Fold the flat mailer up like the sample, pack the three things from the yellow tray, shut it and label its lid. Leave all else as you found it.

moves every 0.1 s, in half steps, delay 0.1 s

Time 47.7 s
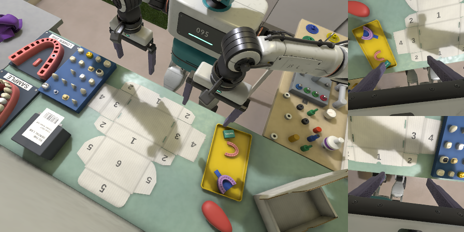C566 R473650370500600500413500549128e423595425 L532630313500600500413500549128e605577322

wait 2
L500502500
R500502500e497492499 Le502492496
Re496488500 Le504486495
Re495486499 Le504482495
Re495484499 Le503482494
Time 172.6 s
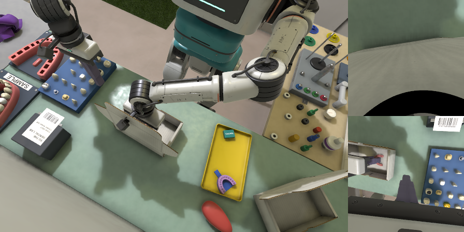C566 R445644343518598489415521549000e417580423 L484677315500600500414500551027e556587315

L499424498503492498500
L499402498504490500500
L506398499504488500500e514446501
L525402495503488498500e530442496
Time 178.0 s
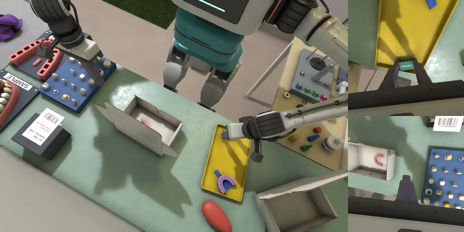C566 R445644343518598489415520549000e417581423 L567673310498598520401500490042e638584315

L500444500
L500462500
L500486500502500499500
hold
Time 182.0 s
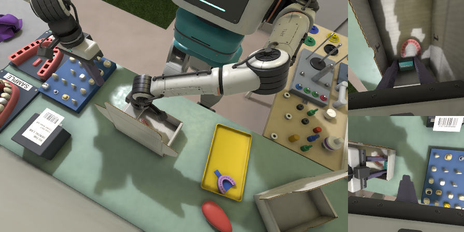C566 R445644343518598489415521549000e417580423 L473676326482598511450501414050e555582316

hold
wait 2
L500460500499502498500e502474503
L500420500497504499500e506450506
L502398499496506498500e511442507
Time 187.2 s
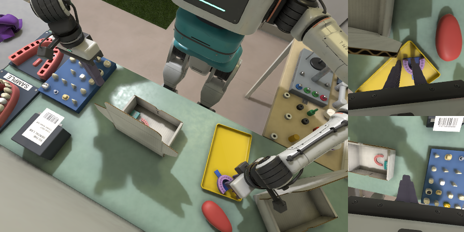C566 R445644343518598489415521549000e417580423 L564676266500600500420500440029e621583308

hold
L500500500500500500497
hold
L500500500500500500497
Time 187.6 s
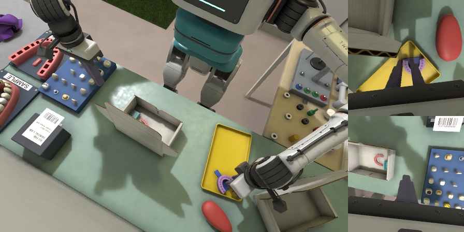C566 R445644343518598489415521549000e417580423 L564676266500600500420500440023e621583308

hold
L500500500500500500497
hold
L500500500500500500497
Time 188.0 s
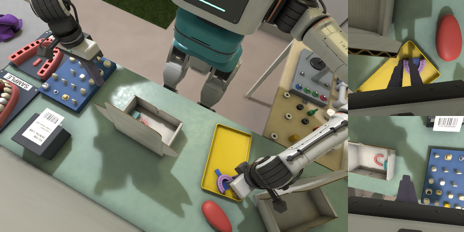C566 R445644343518598489415521549000e417580423 L564676266500600500420500440017e621583308

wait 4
L500478500e498484501
L500456500
L498440501
L500442500
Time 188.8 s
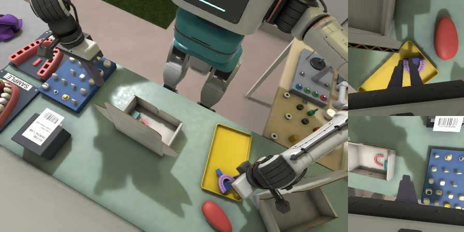C566 R445644343518598489415521549000e417580423 L564670266500600500420500440017e622579309

L500462500
hold
hold
hold
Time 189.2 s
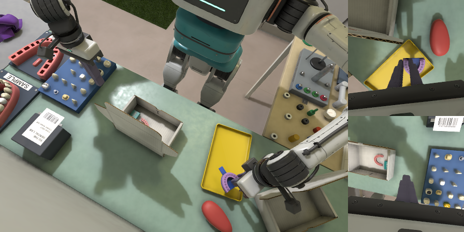C566 R445644343518598489415520549000e417580423 L564664266500600500420500440017e623577309

hold
L475492524500502500500
L450484550
L436478565499504498500e476474498
L433476569500506500500e467474496
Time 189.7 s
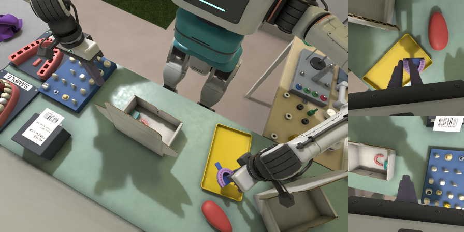C566 R445644343518598489415520549000e417580423 L557662273500600500419500441017e620574309

L432476570e465478495
L430478571501504502500e460480495
L429478569500504500500e453480495
L427480565500504500500e444480495
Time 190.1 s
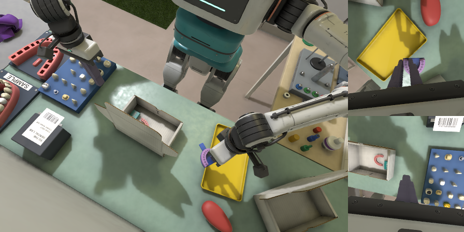C566 R445644343517598489415520549000e417580423 L542657288500600500417500444017e611570308

L422482561503506501500e435482496
L419484559503506501500
L415488552500504500500
L410492543500504500500
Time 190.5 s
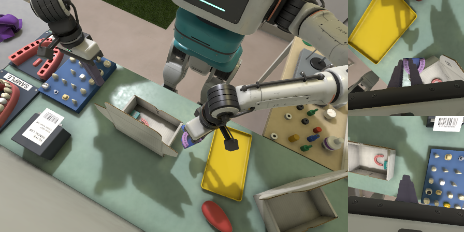C566 R445644343517598489415520549000e417580423 L525653302501600500415501447017e595566308

L407498535501506502500e412502507
L411512526e418508510
L437544518e436524505
L466576508499502503500e460538498
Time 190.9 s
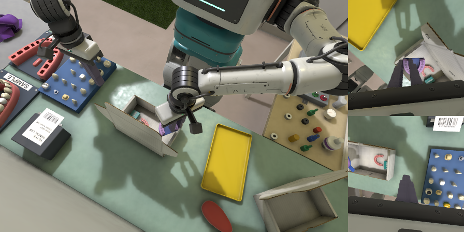C566 R445644343517598489415520549000e417580423 L506654309501600500414501450017e577569310

L488588503
L497584499
L500566500
L500546500500500500509
